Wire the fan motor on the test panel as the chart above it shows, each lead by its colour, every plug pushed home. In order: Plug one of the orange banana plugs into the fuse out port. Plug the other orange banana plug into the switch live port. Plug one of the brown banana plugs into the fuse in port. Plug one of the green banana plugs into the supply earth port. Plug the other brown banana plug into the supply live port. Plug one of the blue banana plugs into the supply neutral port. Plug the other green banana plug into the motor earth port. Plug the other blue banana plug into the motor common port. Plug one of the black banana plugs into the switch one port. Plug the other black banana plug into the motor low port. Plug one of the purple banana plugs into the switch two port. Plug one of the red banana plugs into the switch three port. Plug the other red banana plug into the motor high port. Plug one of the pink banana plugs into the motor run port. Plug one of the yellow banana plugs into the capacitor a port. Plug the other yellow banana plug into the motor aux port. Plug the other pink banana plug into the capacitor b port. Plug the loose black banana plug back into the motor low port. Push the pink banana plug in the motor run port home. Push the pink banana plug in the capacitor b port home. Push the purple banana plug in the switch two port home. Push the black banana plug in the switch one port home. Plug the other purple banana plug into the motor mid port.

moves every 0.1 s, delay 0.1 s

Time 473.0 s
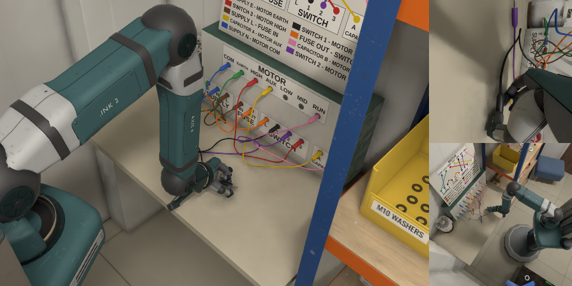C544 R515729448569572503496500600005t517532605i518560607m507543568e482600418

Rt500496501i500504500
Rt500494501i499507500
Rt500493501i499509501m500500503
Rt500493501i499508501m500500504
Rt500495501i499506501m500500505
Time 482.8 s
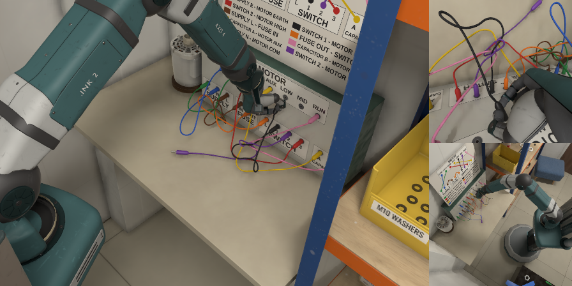C544 R543686475585548522448574542001t518535605i519556608m506545562e475573409

R501500500501501501500
R501500501501504503500
R502499502500507506500
R502499503500508507500
R502499503500507506500
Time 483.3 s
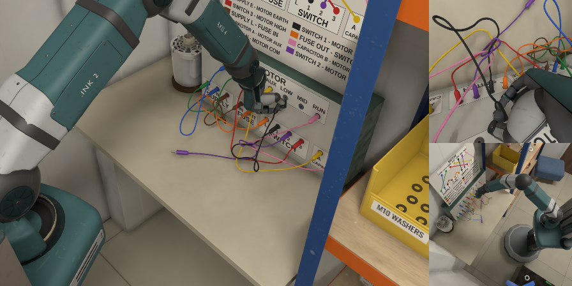C544 R544686475583554515446570547001t518535605i519556608m506545562e475574410

R503499503500504503500
R503499503t501509496i502491495m500500501
R503500503
R503500503
R503500502
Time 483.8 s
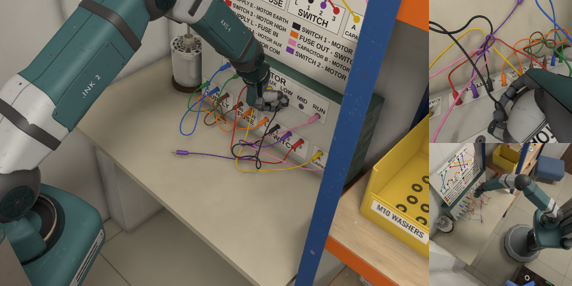C544 R545686477582556512446569549001t518535605i519556608m506545562e476576410

R502500502
R500499502
R499498502501499498500t501510496i501490495
R499497502501497497500t501512494i502488493
R499497502501496496500t502514493i503486492
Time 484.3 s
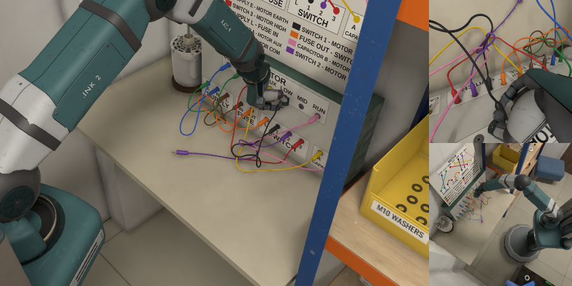C544 R545686477583554514447570548000t518535605i519556608m506545563e476575410

R499496503502495495500t502516492i504485490
R499496503502494493500t502517491i504483489
R498496504502492491500t502518490i504482488
R498495504502492491500
Rt502518489
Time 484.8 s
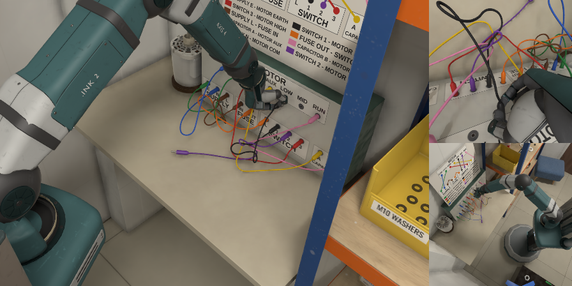C544 R544685478586544524450574544000t519536606i519556608m506545563e475574410

hold
hold
hold
R500496504500496496500
R501495505500492492500
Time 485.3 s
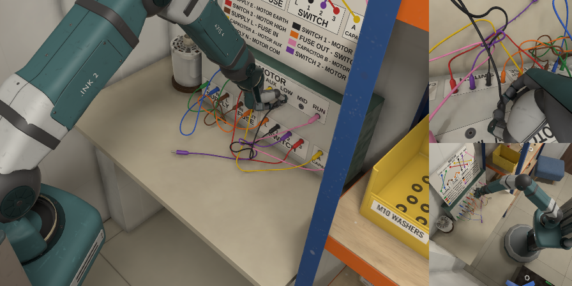C544 R544684479587542527450576543000t519536605i519556608m506545563e475574410

R501496504501491490500
R500497504501492491500t501514492i503486491
R501497505500495494500
R503496506
R505496507t501516491i503485490
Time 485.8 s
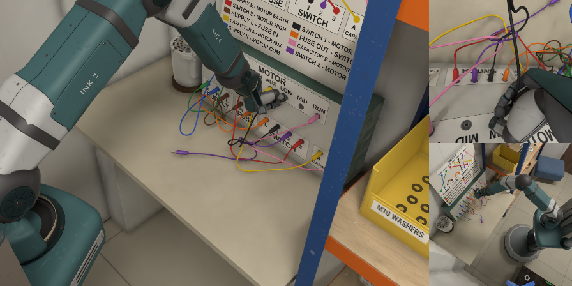C544 R545684479588532536455581538000t519540604i520551606m506545562e475574410

R507495509
R509495511
R511494512
R512494513
R513494514
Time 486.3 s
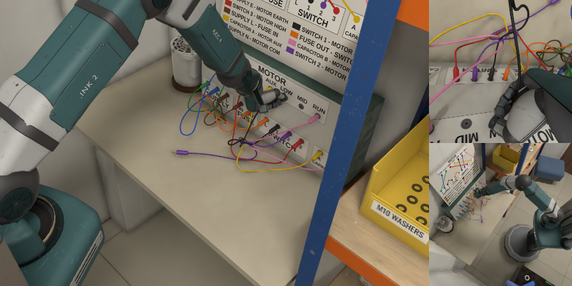C544 R545684480588532536455581537000t520540604i520550606m506546561e475575410

R512494514
hold
R510495512
R508495511
R506496509
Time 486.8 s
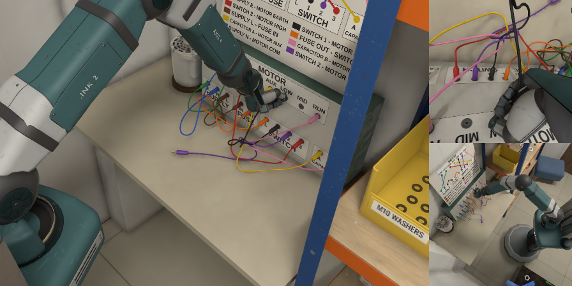C544 R545684480588532536455581537000t520540604i520550606m506546560e475575410

R505496508
R505496508
R505496508i503485489
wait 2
R500501502500500500500
hold
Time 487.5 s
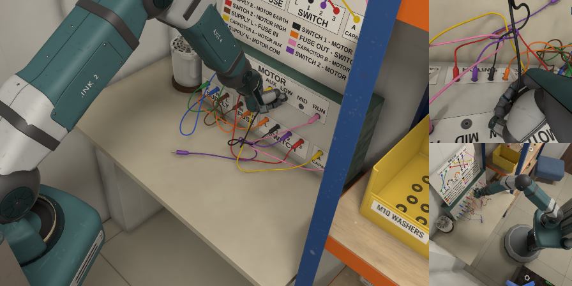C544 R545684480588532536455581538000t520540604i520550607m506546561e475574410

Rt501517490
Ri504485488
hold
hold
R500500501t501518489
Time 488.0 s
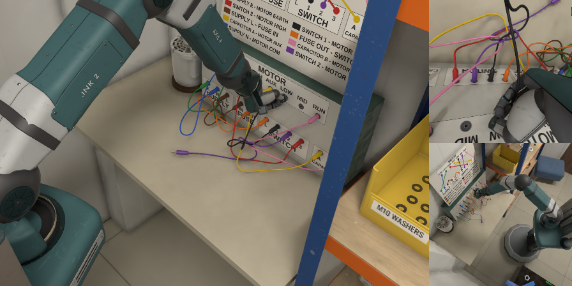C544 R545684480588532536455581538000t520540605i519550607m506546562e475575410

hold
Ri504484488
hold
R500500500
Ri504484487
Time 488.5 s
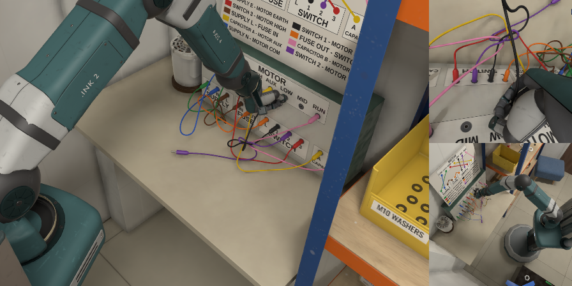C544 R545684480588532536455581538000t519540605i519550608m506546562e475574410

R500500501
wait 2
Rt501516490i503486489m500499501
Rt499506496i501497495m500498504
Rt499494501i499510499m500498509
Rt498489501i498515500m500499510
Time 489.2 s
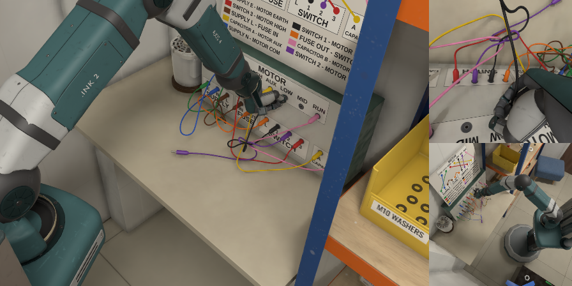C544 R545685479588532536455581538000t520540605i519552607m506544564e475574410

Rt497488501i498514500m500500510
Rt498489501i499509500m500500507
Rt499496500i499503500m500501505
Rt500500501i500500501m500500504
R501498501501498497500t500502500
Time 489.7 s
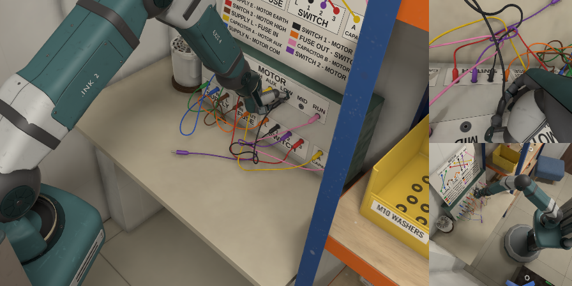C544 R545684480588532536455581538013t517527607i517567608m506544576e475575410

R502495503503495491500i500498500m500500501
R502494503504495490500
R502496501502497494500
R501499500501499498500m500500499
hold
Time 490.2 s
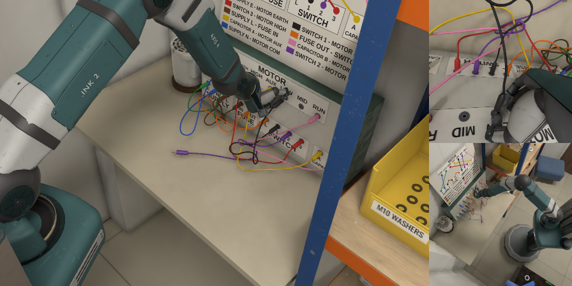C544 R545682481588521542462584538011t517529607i517565608m506544577e475575410

Rm499500498
R500500500500500500500t500501500i500499500m499500498
Rt501505500i501495500m500500498
hold
Ri500495500
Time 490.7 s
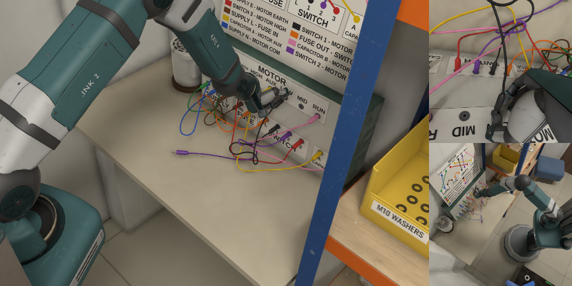C544 R545682481588520542462584539005t518532607i518562608m506543574e475575410

Rt500502500i500501500
hold
Rt500497500i500499500
Rt500502497i501493497m500500499
Rt501509495i502487494m500500497
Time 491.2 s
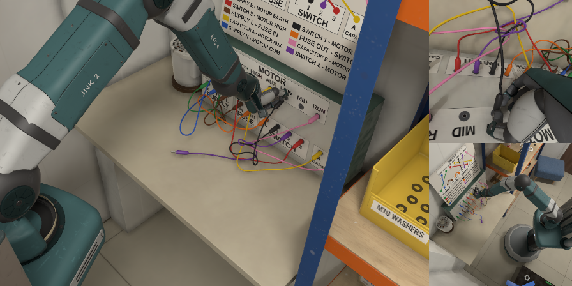C544 R545682481588520542462584539004t518533606i518560608m506543574e475575410

Rt502517491i504483490m500500497
Rt502514493i503486492m500500497
Rm500500497
Rt502515492i503485492m500500497
Rt502516490i504484490m500500497
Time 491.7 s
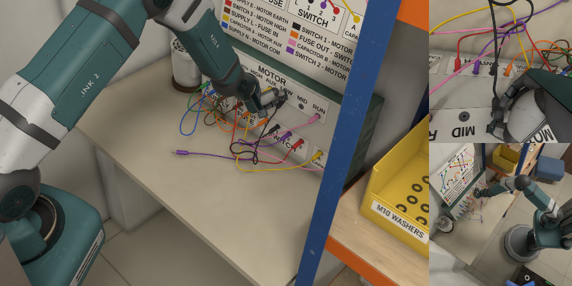C544 R545682481588521542462584538000t518536606i519557607m506544569e475575410

Rt502517489i504482489m500500497
Rt502518489m500500497
Rm500500497
R502499500
Rt502518488i504481488m500501498
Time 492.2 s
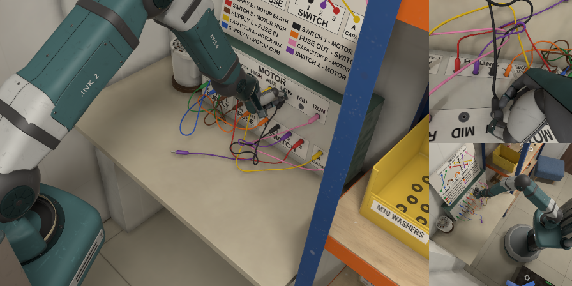C544 R545682481588521542462584538000t518536607i518557608m506544565e475575410

hold
R502500499
R504499500500501500500
R505499501
R504499502t502515491i503487492m500501499
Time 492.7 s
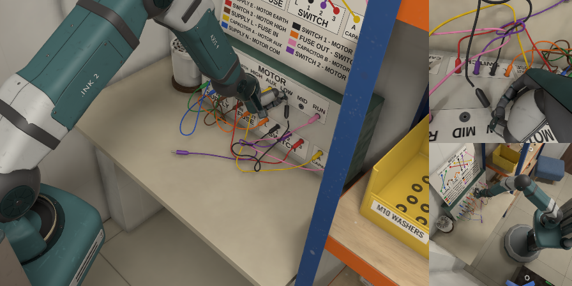C544 R546682481589521542462584539000t518541604i520551605m506545563e475575410

R503500503
Ri503486491
R501500501t502516490i503485490
hold
R500500500t502517489
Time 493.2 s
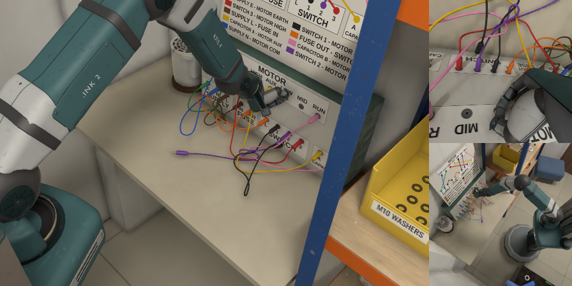C544 R547682482589521542462584539000t518541605i520550606m506545562e476575410

Ri503484489
hold
Rt502518488
hold
hold
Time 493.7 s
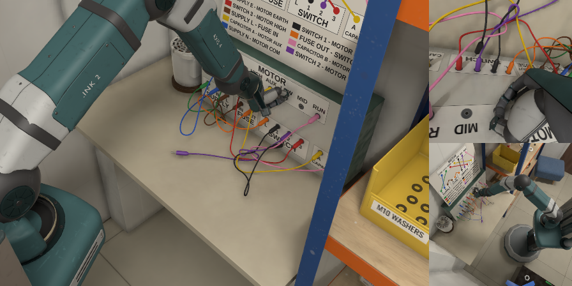C544 R547682482589521542462584539000t518541606i520550607m506545562e476575410

hold
R493499494500500500500
R485498487t501510493i502492493m500499503
R476497479500499500500t500498498i499505498m500498507
R471495473t499489501i498514501m500499506
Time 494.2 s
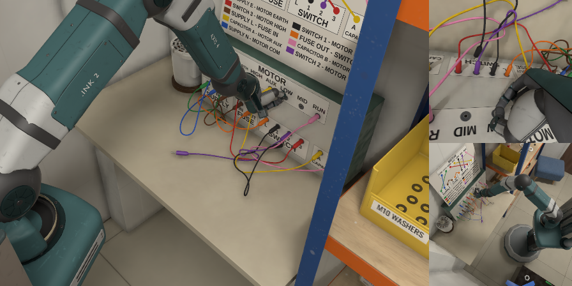C544 R543682478588521542462584539000t518541606i519550607m506545564e474571409

R470495469502503503500i498514501m500499508
R473496468505508507500t500490502
R481499473510515513500m500500505
R490503480514522518500
R497506486517526520500
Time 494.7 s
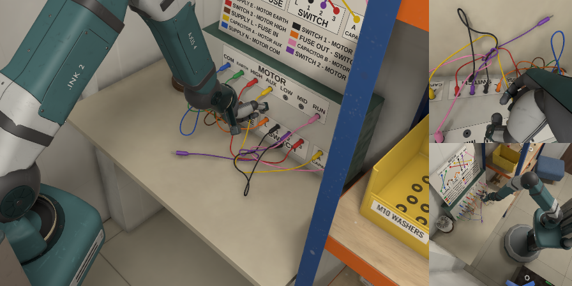C544 R530681462591532528458571557010t518529607i518565607m506543574e469563404

R500506489517527521500
R500506489517527521500
R499506489517527521500
R499507489517528520500
R499507489518528520500
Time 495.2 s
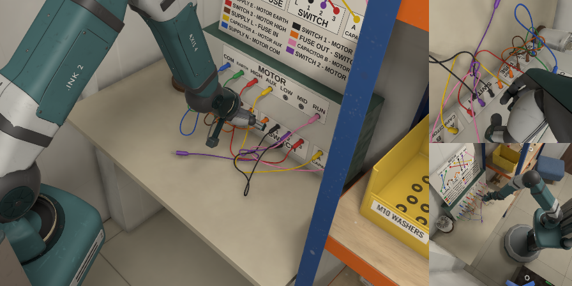C544 R529685456582558501472538588011t518529607i517565607m506543574e471562402

R499507488518529520500
R499507488518529520500
R499506489518529519500
R499507489518529519500
R500507488518529518500
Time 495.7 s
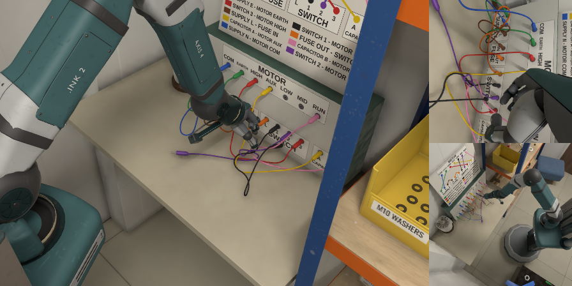C544 R528690449549587489519502598011t518529607i517565607m506543574e473562399

R499507488518529518500
R499507487518529518500
R499507487519530518500
R499507488519530517500
R499507488519530517500
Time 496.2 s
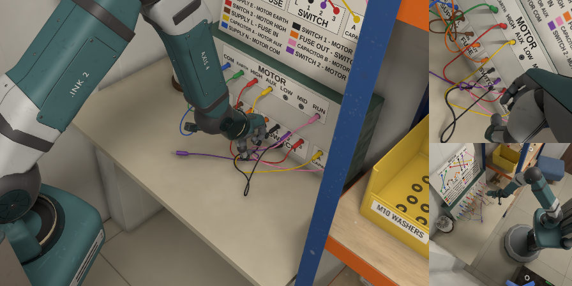C544 R526694443515599503568487572011t518529607i517565607m506543574e477563397

R498508488519530517500
R499508487519530516500
R498507488518527515500
R499506490516524513500
R499504492512518510500
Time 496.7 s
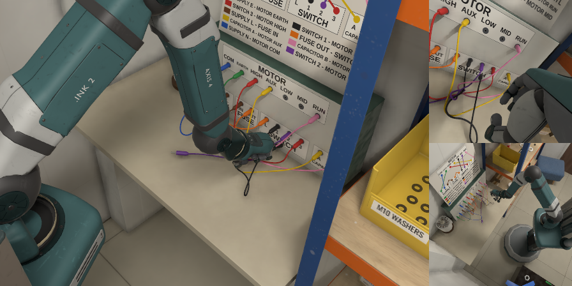C544 R524698439495594533596495527011t518529607i517565607m506543574e481566395

R499503494508512506500
R500502497504506503500
hold
hold
hold
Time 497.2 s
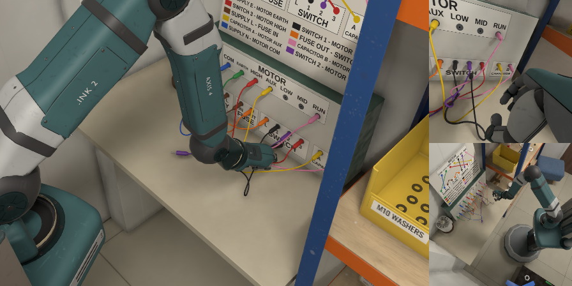C544 R524698437494591540599500515011t518529607i517565607m506543574e482567395

R503502503504505504500t500502499i500499500
R505504507508511508500t500508497i501494498m500500498
R507507510511516511500t500503498i500498499m500500499
R509507512513520513500t500508497i501493497m500500497
R509508512515521514500t500499500i500499500m500500501
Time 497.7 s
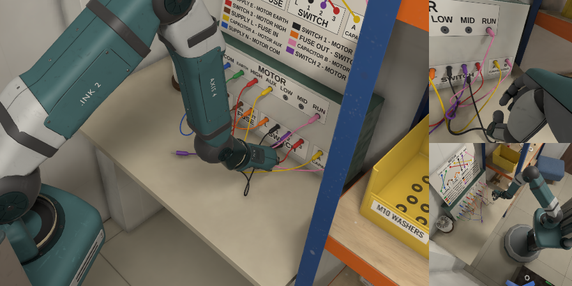C544 R526701442491583554599514495003t518534604i518562606m507543573e483570397

R510508513515522513500t501504499i501494499m500500498
R509509513514522514500t500496503i499503503m500500502
R510508513514521514500
R509509514513520513500i499504502
R509511516512518511500
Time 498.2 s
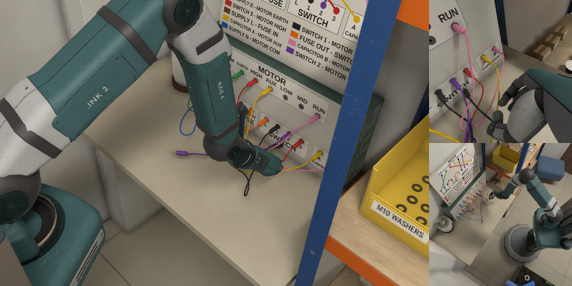C544 R532705451499564577582545464005t518532607i518562608m507543574e485576401

R506514519508511508500t500499500
R503515520
R501512516501499501500
R501508511
R500504506500499500500
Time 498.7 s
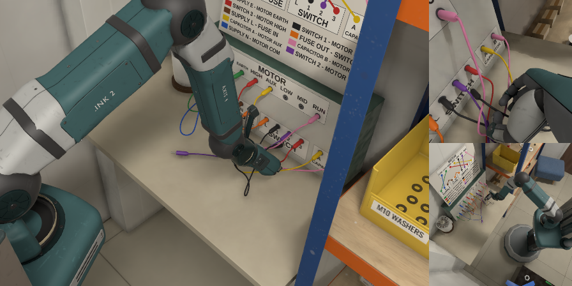C544 R533711459500560580577551462006t518532607i518562608m507543574e486584406

R500501502
hold
hold
hold
Rt500505500i501495500
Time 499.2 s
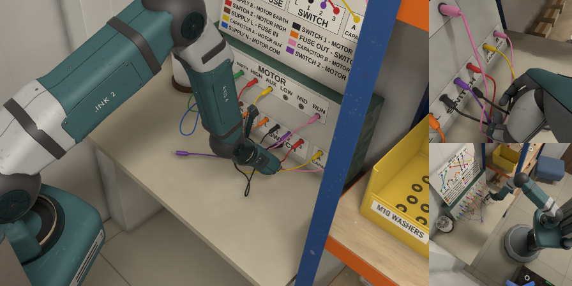C544 R533711460499560580577551463006t518532607i518562608m507543574e486584406

hold
Ri501495500
Ri501495500
Ri500495500
Rt500501500i500495500
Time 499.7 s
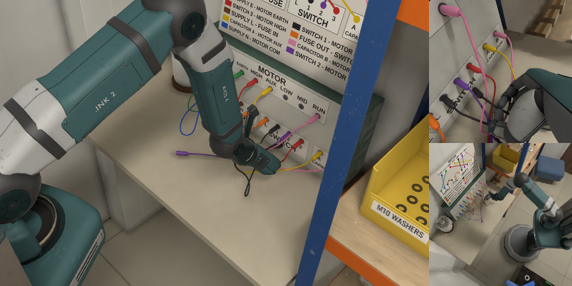C544 R533711459499560580577551463000t518537607i519555608m507543574e486584406

Rt500500499i500497499
Rt501506496i502493495m500500498
Rt501512493i502488492m500500497
Rt501512493i502488492m500500497
Ri501490494m500500497
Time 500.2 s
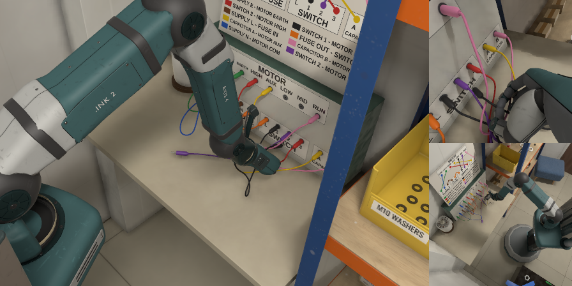C544 R533711459499560580577551463000t518540605i520550606m507543571e486584406

Rt501511495i501490494m500500497
Rm500500497
Rt501511494m500500497
R500499500t501511494i502489493m500500497
R499495499m500500497
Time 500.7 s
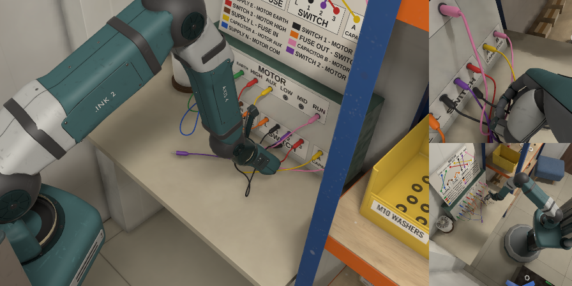C544 R533711459499560580577551463000t518540605i520550607m507544567e486584406

R498489498m500500497
R498485497t501512494
R498485497m500501498
R497485497
R496485496m500501499
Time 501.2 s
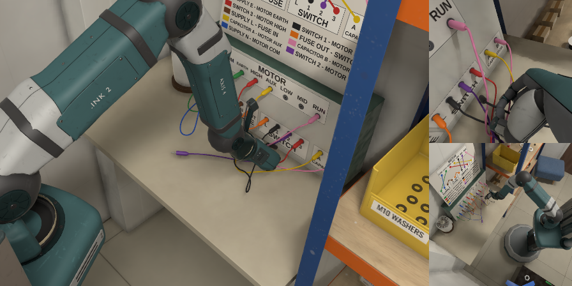C544 R532704458500560580577551462000t518540606i520550607m507544563e484578404

R495484495t502512493i503488492
R495485495
R495487495
R496489496500500500500
hold
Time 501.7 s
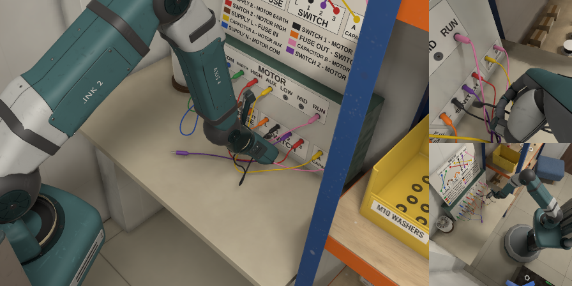C544 R530697455500560580577551462000t518540606i519550607m507545563e481571401

R499498500
hold
hold
hold
hold
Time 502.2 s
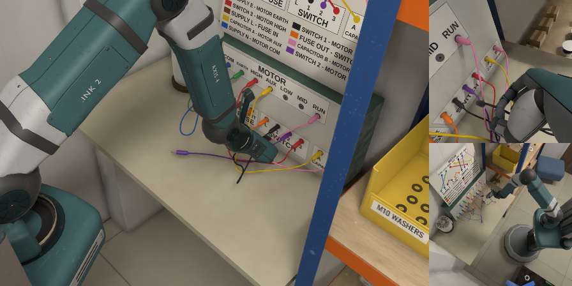C544 R529696455500560580577551462000t518540606i519550607m507545563e481570401

hold
hold
hold
hold
R496494495
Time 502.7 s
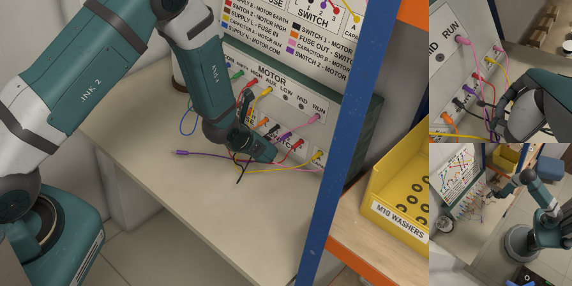C544 R529696455500560580577551462000t518540606i519550607m507545563e481570401

R492488489499499498500
R489487482499497496500
R488491478498496495500
R489499476497495493500
R490506474496493491500
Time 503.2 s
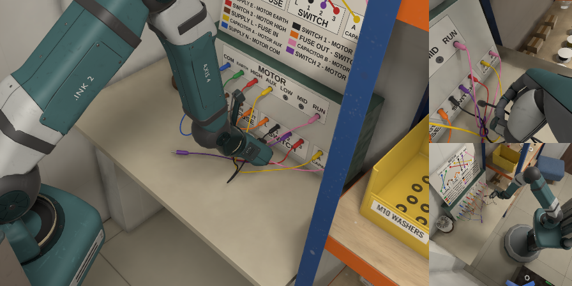C544 R524693444500563578584542466000t518540606i519550607m507545563e479565397

R491511474495492490500
R494514476495492489500
R499519480495493489500
R504523484494493489500
R508526487494493489500
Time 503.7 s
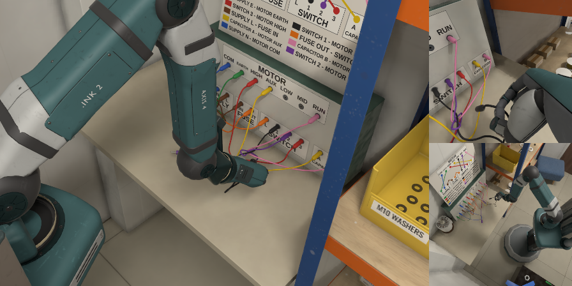C544 R523702434503570572594521475000t518540606i519550607m507545563e486572396

R510526490494493489500
R510526491494493489500
R510525491494494490500
R508521492494495492500
R506515494496496494500
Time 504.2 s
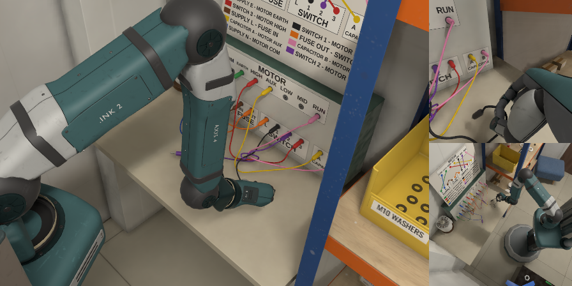C544 R528715429508576564599503485000t518540606i519550607m507545563e495587397

R504508496498498496500
hold
hold
hold
hold
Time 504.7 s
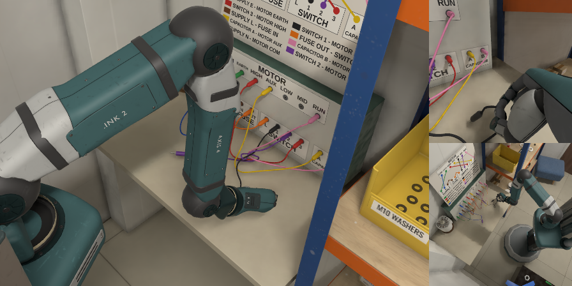C544 R529716429509576564599500486000t518540606i519550607m507545563e496590397

hold
R499505498
R499511496500501500500
R499514494
R499513493500501500500
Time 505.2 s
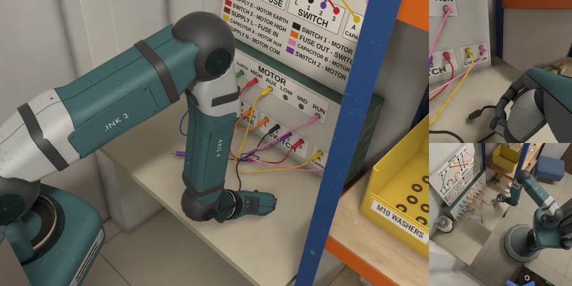C544 R529720427510577564599500485000t518540606i519550607m507545563e497593397

R499513490500502500500
R499512489500502500500
R499512488500502500500
R499511489500502500500
R499510490500502500500
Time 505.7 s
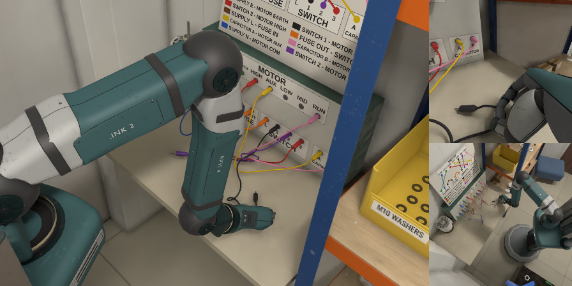C544 R528726422512576563598500481000t518540606i519550607m507545563e500600396

R499508491500502500500
R500505494
hold
hold
hold
hold
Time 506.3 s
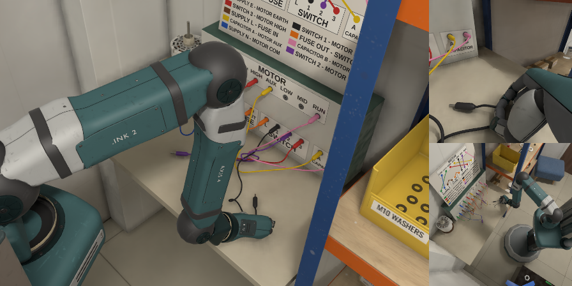C544 R528728420513576563598500480000t518540606i519550607m507545563e501603395

Rt501509495i502492494m500500501
Rt500499498i500504498m500498504
Rt499490501i498514500m500497507
Rt500487501i498517501m500499506
Rt499486502i498515501m500500504
Rt500493500i499506500m499501505
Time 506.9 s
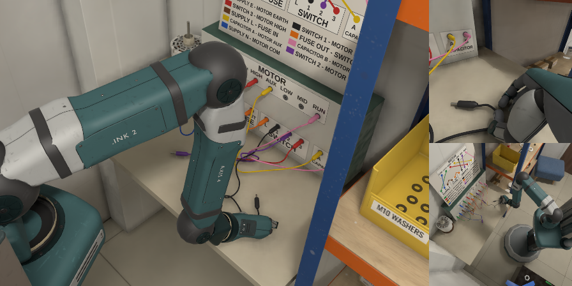C544 R528728420513576563598500480008t517531606i518564608m507543570e501603395

Rt500498500i500501500
hold
R500496501
R501490503i500499500
R501486504500499500500
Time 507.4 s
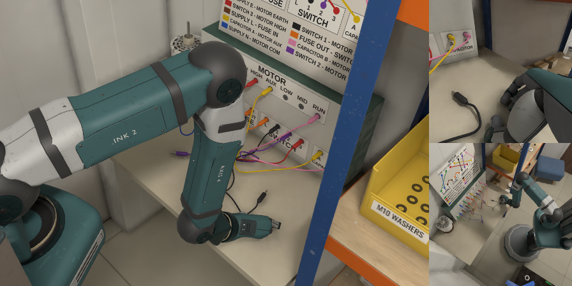C544 R528726420513576563598500480014t517526606i517568608m506543574e501601395

R501484505
R500486504500499500500
R501488504
R501492503
hold
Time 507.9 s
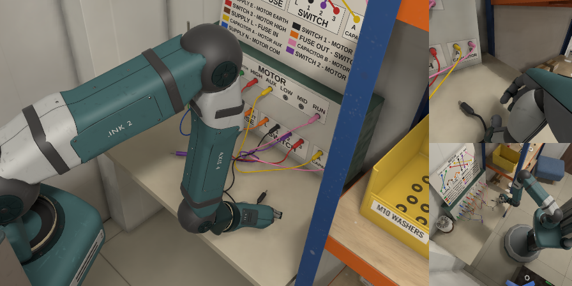C544 R529720422512576563598500481014t517527606i517567608m506543574e499594395

hold
R501501506501499500500t500501500i500499500
R503502512503499499500t500502499i500498499
R505504520505499499500t499500500i500499500
R506505526506499499500t500500501
